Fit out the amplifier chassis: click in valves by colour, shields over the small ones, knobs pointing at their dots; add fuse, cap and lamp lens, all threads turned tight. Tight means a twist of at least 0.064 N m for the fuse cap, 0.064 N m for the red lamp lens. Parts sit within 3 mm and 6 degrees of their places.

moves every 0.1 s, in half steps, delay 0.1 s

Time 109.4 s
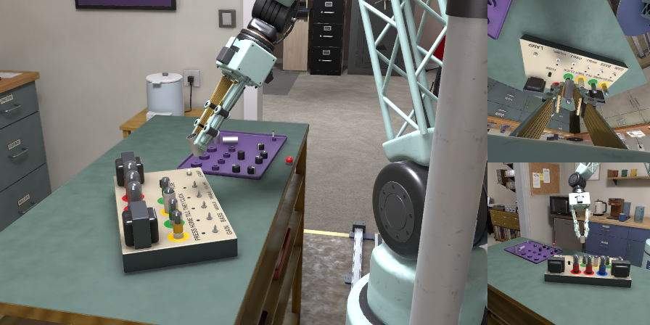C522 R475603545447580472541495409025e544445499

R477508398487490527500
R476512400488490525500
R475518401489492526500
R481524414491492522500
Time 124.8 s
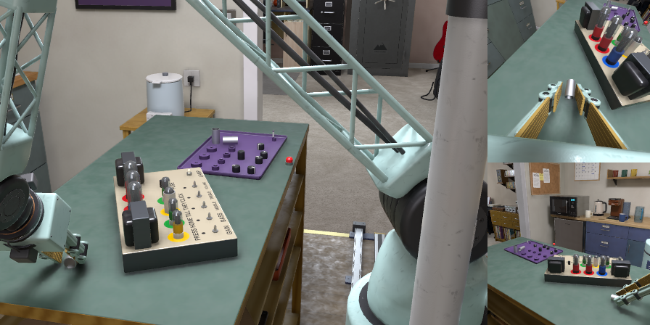C522 R411642485504571570600500494036e454473426

R500500500497500501500
R500500504485500500500
R503498508470500501500
R503498510462500502500
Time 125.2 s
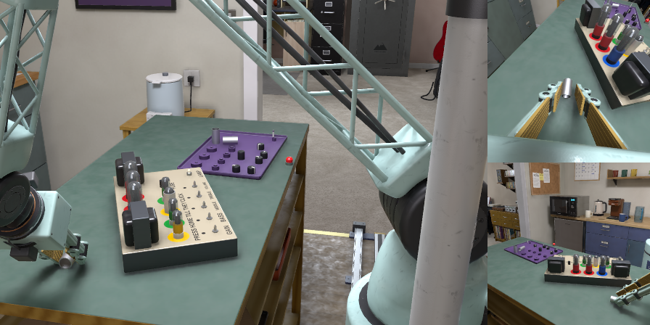C522 R411642485504574567600500494036e455472428

R501500509460500503500
R499502508460500503500
R501500509460500503500
R500500506462500502500
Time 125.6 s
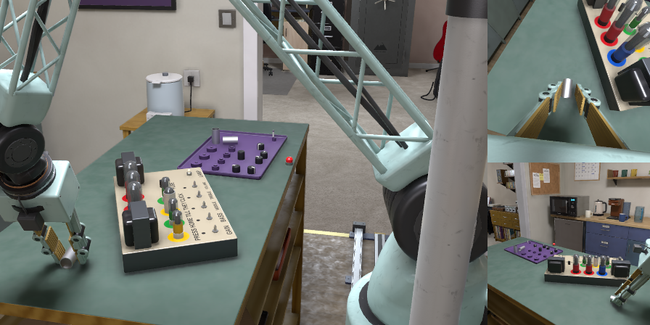C522 R411642487503589545600500494036e465463441

R500500506464500503500
R498502506465498501500
R499504508465498501500
R497504507464500503500
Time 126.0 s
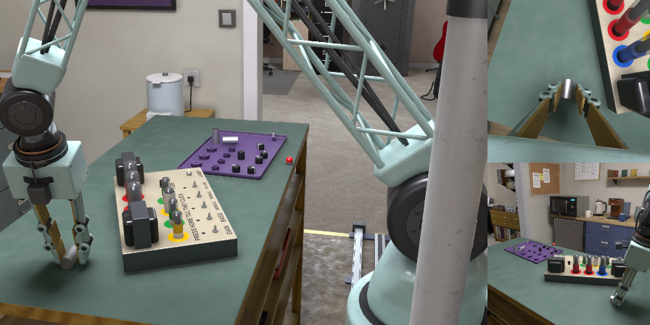C522 R412642489502598521600499495036e472461453

R500502506464502503500
R500500506464500503500
R500500506462500502500
R501498507460500503500
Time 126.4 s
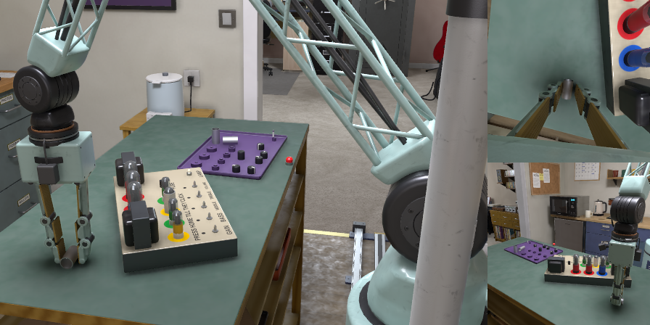C522 R411643490501600496600499495036e474462466

R500498506460500503500
R499498508460500503500
R500498506458500502500
R500498506458500502500
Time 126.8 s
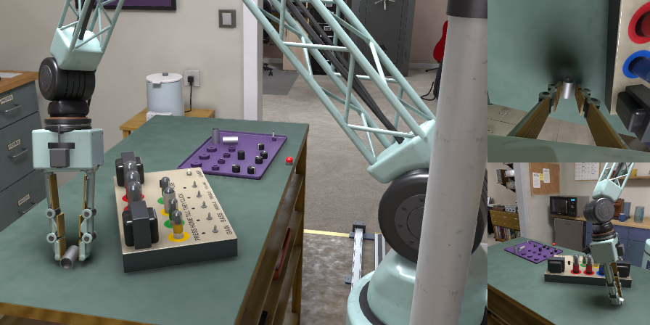C522 R412642491499595469600499495036e474468481

R500500506458500502500
R499502508458500502500
R499502508460502503500
R500502506462502504500
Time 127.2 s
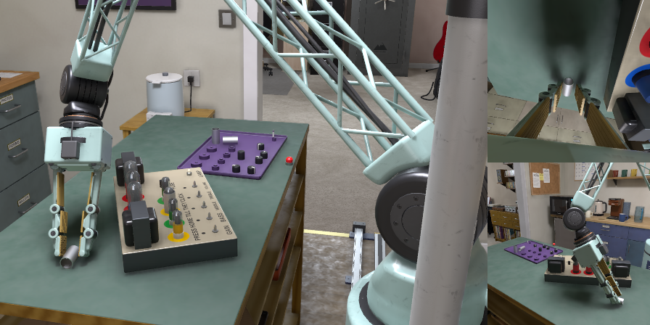C522 R411642493498582443600499495036e472479498

R501502503475500503500
hold
hold
hold
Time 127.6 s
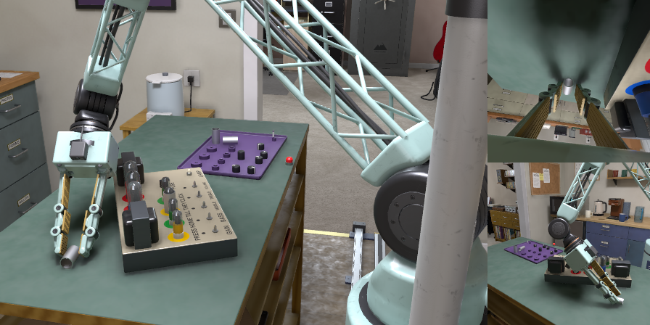C522 R411642494496571430600500495036e470488508

hold
hold
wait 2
R500500500498500499500
R501500498
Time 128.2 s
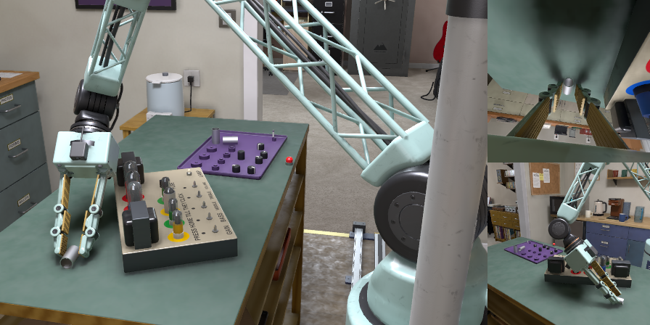C522 R411642494496571430600500495036e470488508

hold
hold
hold
R498500499500500500464
R496500500
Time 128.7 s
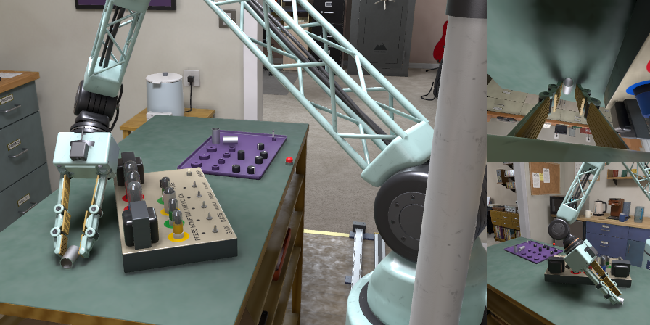C522 R412642494496570429600500495036e470488508

hold
hold
hold
hold
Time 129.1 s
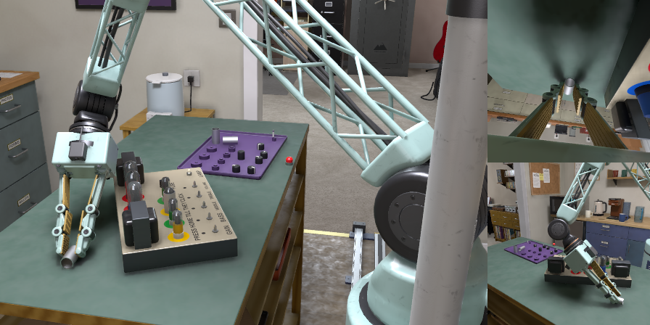C522 R411642494497570429600500495025e470489508

hold
R500486500503498503500
R500472500505492509500
R500462500509486515500
R500462500512480518500
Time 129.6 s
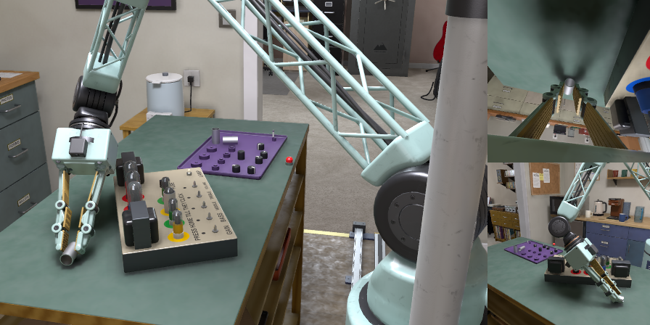C522 R411639494496572430600503497025e471486506

R502458501513476520500
R502458501515474521500
R504456502515476521500
R506456502514476523500
